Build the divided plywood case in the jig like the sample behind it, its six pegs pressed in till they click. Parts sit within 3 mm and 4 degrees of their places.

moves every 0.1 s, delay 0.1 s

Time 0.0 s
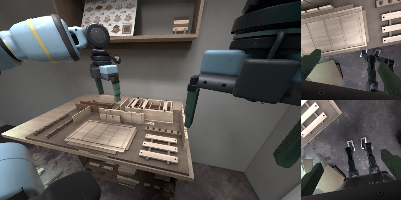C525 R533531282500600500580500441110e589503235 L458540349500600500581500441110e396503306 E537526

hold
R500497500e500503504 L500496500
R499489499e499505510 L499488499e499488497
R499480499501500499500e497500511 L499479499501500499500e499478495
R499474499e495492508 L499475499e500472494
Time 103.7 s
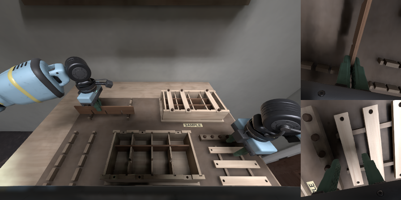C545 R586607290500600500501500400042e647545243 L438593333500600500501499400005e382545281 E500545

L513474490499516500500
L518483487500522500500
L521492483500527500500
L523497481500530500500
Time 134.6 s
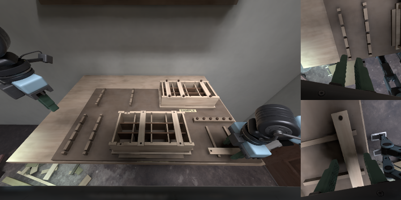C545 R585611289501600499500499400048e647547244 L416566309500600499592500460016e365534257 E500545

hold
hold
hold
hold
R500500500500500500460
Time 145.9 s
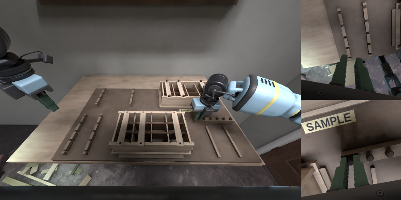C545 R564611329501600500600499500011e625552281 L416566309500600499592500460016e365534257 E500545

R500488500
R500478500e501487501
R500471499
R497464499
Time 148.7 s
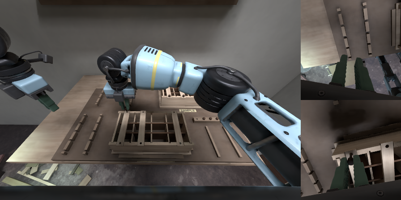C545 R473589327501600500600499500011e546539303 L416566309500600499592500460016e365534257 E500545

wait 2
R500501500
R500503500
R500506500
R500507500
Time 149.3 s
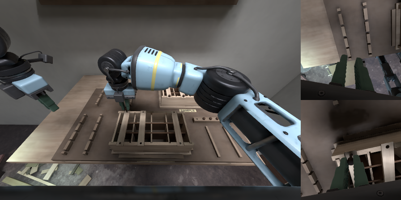C545 R473590327501600500600499500011e547540303 L416566309500600499592500460016e365534257 E500545

R500507500
R500507501
R500508501
R500508500
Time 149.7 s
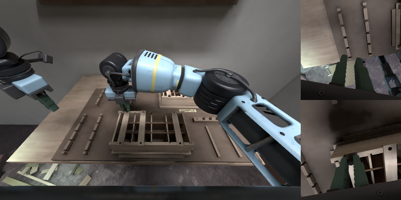C545 R473592327501600500600499500011e547541304 L416566309500600499592500460016e365534257 E500545

R500506500
hold
hold
hold
R500502500500500500514
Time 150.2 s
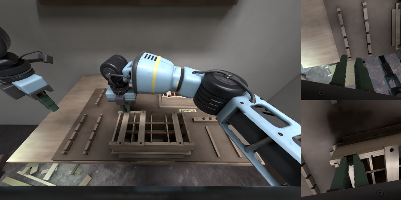C545 R473594327500600500600500500011e547542304 L416566309500600499592500460016e365534257 E500545

hold
hold
hold
R500499500
R500498500
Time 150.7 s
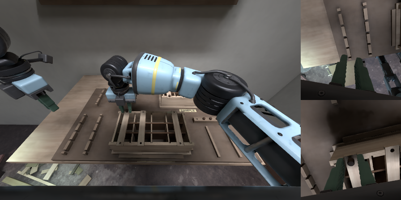C545 R473594327500600500600500500025e547542304 L416566309500600499592500460016e365534257 E500545

R500493500
R500486500
R503480500
R509477500
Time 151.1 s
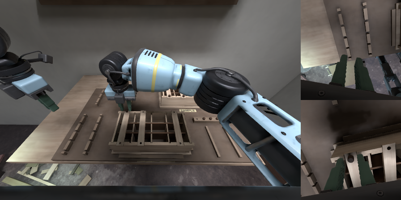C545 R474590327500600500600500500025e547541303 L416566309500600499592500460016e365534257 E500545

R518479500
R527484500
R536492500
R544501500
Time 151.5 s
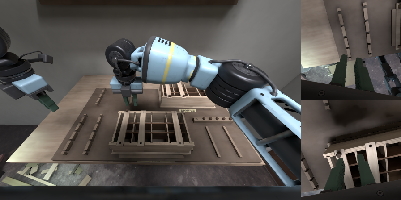C545 R483582327500600500600500500025e554536305 L416566309500600499592500460016e365534257 E500545

R549507500
R551508501
R551509501
R551509500
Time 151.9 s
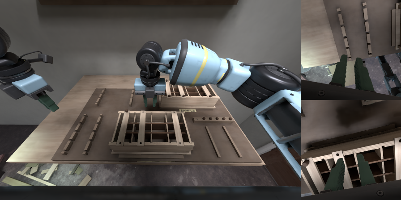C545 R504585327500600500600500500025e575538305 L416566309500600499592500460016e365534257 E500545

R551509500e546503488
R551508501
R551508501
R551509500
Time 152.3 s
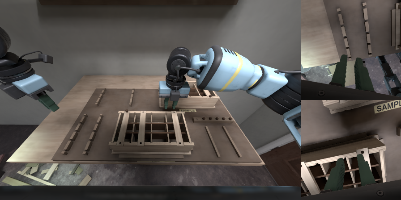C545 R527589328500600500600500500025e596541300 L416566309500600499592500460016e365534257 E500545

R550509500
R550509501
R551509501
R551509500
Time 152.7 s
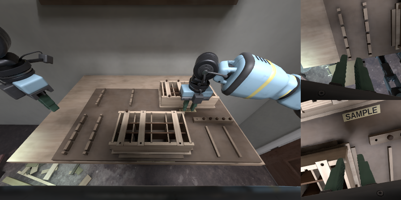C545 R549593328500600500600500500025e614544291 L416566309500600499592500460016e365534257 E500545

R546511500
R540514501e522502478
R531516501
R521516501
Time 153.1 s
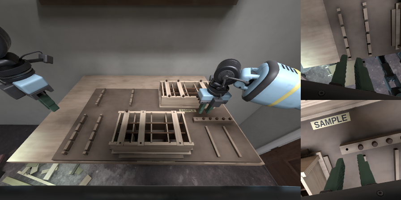C545 R569598329500600500600500500025e626546280 L416566309500600500592500460016e365534257 E500545

R512515500
R505511500
R501507500
R500503500
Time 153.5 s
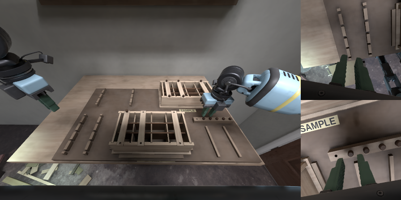C545 R573604329501600500600499500025e629548276 L416566309500600499592500460016e365534257 E500545

hold
hold
R500503500
R500507500
R500513501
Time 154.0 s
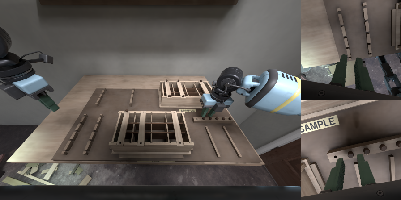C545 R573605329501600500600499500025e630548276 L416566309500600499592500460016e365534257 E500545

R500516501500500499500
R500514500
R499509500
R500504500
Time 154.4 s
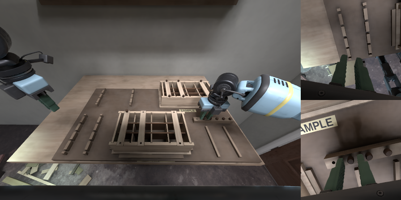C545 R573611329501600500600499500025e629551277 L416566309500600499592500460016e365534257 E500545

R500501500
hold
hold
R500500500500500500475
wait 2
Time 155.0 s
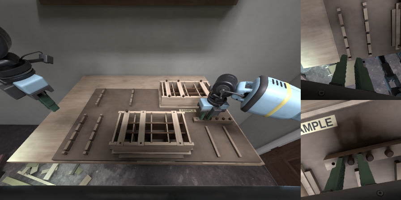C545 R573612329501600500600499500017e629551277 L416566309500600499592500460016e365534257 E500545

hold
hold
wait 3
R500495500
R500488500
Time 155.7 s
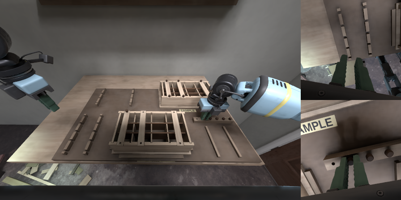C545 R573612329501600500600499500011e629551277 L416566309500600499592500460016e365534257 E500545

R500479500
R499471499
R496463499
R492461499e497482505
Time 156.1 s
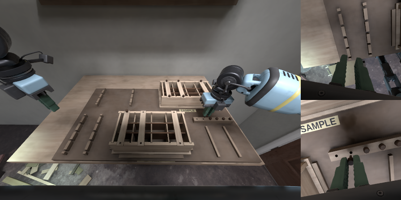C545 R573601329501600500600499500011e629548277 L416566309500600499592500460016e365534257 E500545

R484466500
R474474500
R463483500
R456492499
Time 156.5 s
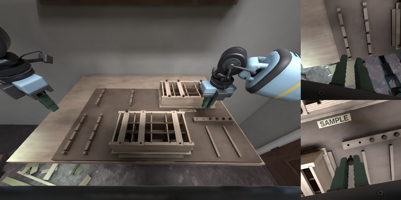C545 R564587329502600500600498500011e625541281 L416566309500600499592500460016e365534257 E500545

R451497499
R448499500
R448499500e464496524
R448499499e462495522
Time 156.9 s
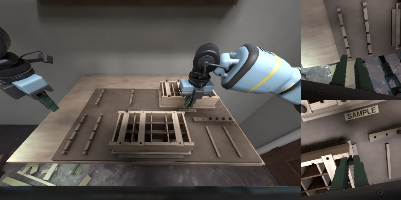C545 R542586328502600500600498500011e612540292 L416566309500600499592500460016e365534257 E500545

R448499499e460497520
R448500499e459498517
R448499500
R449499500
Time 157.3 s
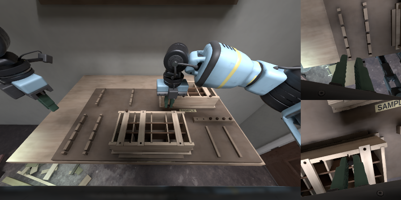C545 R519585327502600500600498500011e593539301 L416565309500600500592500460016e365534257 E500545

R452502499500499501500
R456503499
R465505500
R475506500
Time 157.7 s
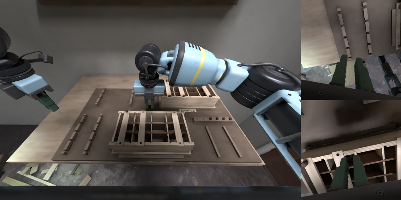C545 R499586327501600499600499501011e574538305 L416566309500600499592500460016e365534257 E500545

R485506500
R493506500
hold
R500501500
